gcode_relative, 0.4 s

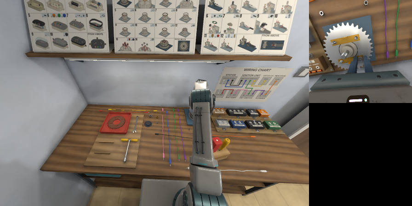R 725 -163 102, -1 -1 -100, 12 99 -1, 18. Base. Head 2 41. Camera 8 154 761, 75 3 -66, 4 -100 0

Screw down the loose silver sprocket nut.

G91 G1 X-0.1 Y-0.3 Z0.0 A0.3 B-0.1 C44.7 S18.1
